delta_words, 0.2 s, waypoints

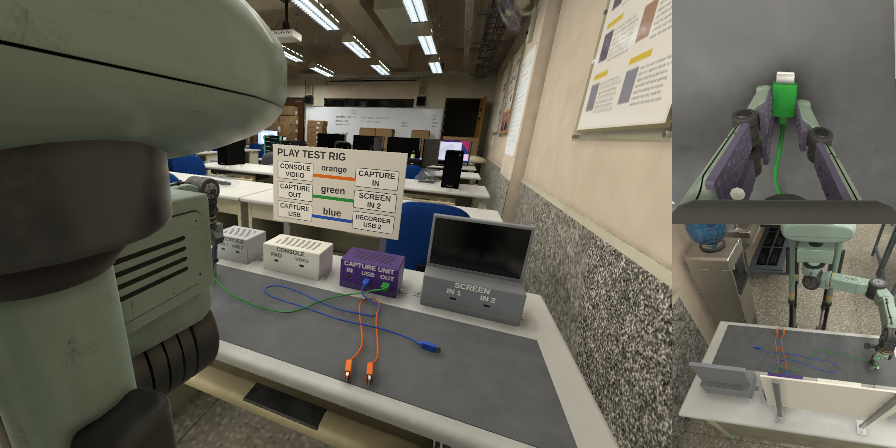R -355 409 825, 0 100 0, 66 0 75, 19. Base. Camera 435, 1 28 96, 100 -5 0

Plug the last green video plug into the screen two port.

R up 17 tipaway 0 close 9
